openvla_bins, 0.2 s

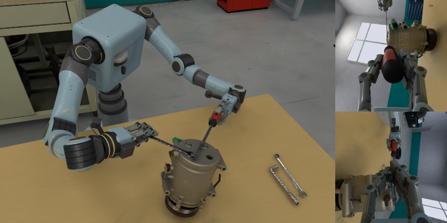R -48 61 810, 69 -17 71, 29 -83 -48, 0. L 176 17 996, -51 39 -77, -15 84 52, 30. Camera 824, 1 -76 -65

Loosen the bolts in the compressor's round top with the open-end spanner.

128 128 128 128 128 128 0 128 127 128 128 128 128 2
